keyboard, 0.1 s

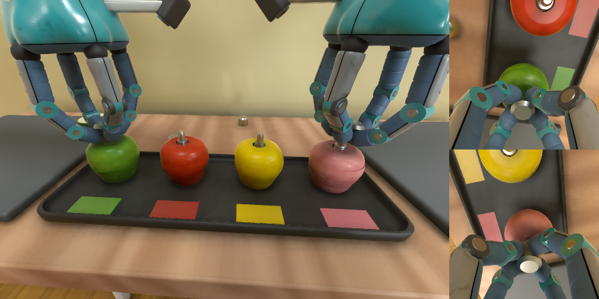R 121 79 172, -1 100 1, 86 0 50, 12, tips 0 -8 119, 14 0 120, 0 17 122, -10 0 120. L -128 85 193, 1 100 1, 79 0 -61, 12, tips 0 11 122, 12 0 122, 0 -14 122, -13 0 122. Base. Head -2 30. Camera 155, 0 50 87, 100 0 0

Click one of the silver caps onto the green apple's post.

R> a1 f2 s1 x11 ring -1 0 2 L> f2 x12
